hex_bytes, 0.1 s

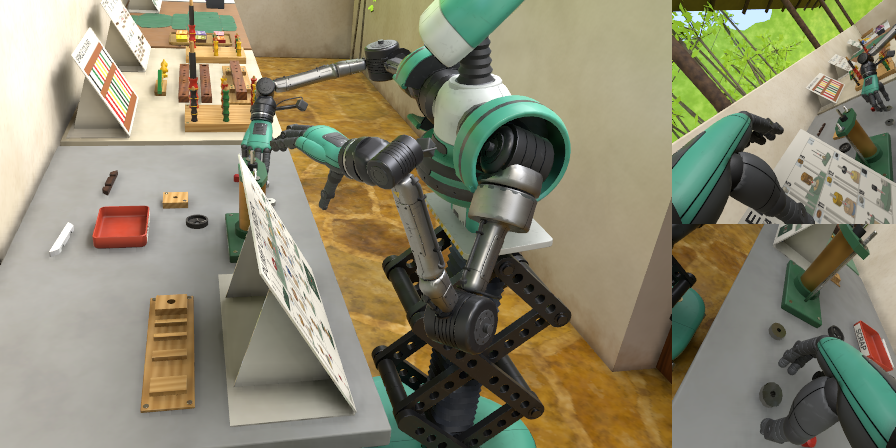R -144 680 1567, 1 100 -1, -6 -1 -100, 65, tips 15 7 124, 24 88 126, 6 86 126, -10 40 66, -21 39 59. L -19 419 982, -40 80 45, 53 60 -60, 96, tips 15 12 123, 21 -106 124, 4 -106 125, -13 -107 122, -28 -104 102. Base. Camera 1536, 3 46 89, 100 -7 0

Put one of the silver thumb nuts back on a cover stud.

7FC80384880080080067F800800800800800800800800800800800800800800800800800800800800800000800800800800800800800800800800800800800800800800800800
